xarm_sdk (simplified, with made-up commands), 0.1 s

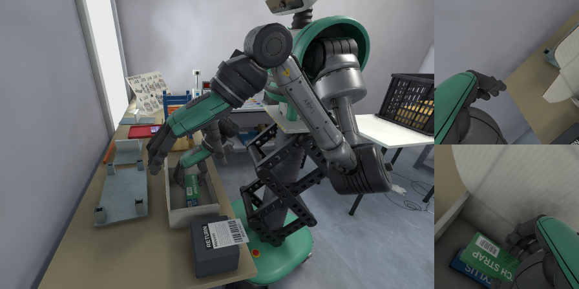R 395 244 80, 2 0 -100, 98 18 2, 38, tips 15 21 124, 21 74 126, 4 74 125, -13 74 121, -27 70 110. L 382 449 302, 0 0 -100, -100 0 0, 96, tips 15 12 123, 21 -106 124, 4 -106 125, -13 -107 122, -28 -104 102. Base. Camera 361 753 501, -7 -88 -47, -100 6 4
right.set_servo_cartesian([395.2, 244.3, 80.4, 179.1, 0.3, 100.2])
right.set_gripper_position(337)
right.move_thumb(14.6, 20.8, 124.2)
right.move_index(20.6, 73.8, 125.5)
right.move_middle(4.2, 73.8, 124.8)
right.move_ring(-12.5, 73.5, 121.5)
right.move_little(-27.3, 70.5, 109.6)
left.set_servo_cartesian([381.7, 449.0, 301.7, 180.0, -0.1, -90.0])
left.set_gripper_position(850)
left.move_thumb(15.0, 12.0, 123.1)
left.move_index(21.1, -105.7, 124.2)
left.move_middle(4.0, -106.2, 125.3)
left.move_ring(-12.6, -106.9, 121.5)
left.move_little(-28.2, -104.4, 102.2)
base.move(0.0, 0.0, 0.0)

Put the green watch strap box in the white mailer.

right.set_servo_cartesian([399.4, 243.9, 50.0, 179.0, 0.1, 100.3])
right.set_gripper_position(207)
right.move_thumb(14.9, 33.8, 122.0)
right.move_index(21.1, 65.9, 124.2)
right.move_middle(4.3, 70.0, 123.8)
right.move_ring(-12.3, 72.0, 121.2)
right.move_little(-27.2, 70.3, 109.6)
left.set_servo_cartesian([381.7, 448.5, 301.7, 180.0, -0.1, -90.0])
base.move(0.0, -0.1, 0.0)
